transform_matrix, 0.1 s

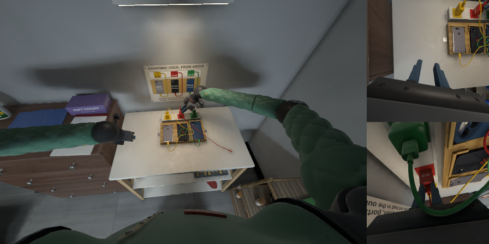R 841 -73 889, 0 59 -81, -100 1 0, 15. L 566 241 999, 46 -12 -88, -26 -97 0, 30. Base. Head -6 50. Camera 137 -6 1611, 63 -7 -77, -10 -99 0
right matrix: -0.011 -1.000 0.004 0.841 -0.809 0.011 0.587 -0.073 -0.587 0.004 -0.809 0.889; gripper: 0.015
left matrix: 0.852 -0.257 0.456 0.566 -0.226 -0.966 -0.124 0.241 0.472 0.003 -0.882 0.999; gripper: 0.030
base: 0.000 0.000 0.000
head: -0.105 0.872

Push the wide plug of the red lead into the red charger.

right matrix: -0.014 -1.000 0.002 0.841 -0.818 0.013 0.575 -0.073 -0.575 0.006 -0.818 0.883; gripper: 0.000
left matrix: 0.853 -0.257 0.455 0.566 -0.226 -0.966 -0.123 0.241 0.471 0.002 -0.882 0.999
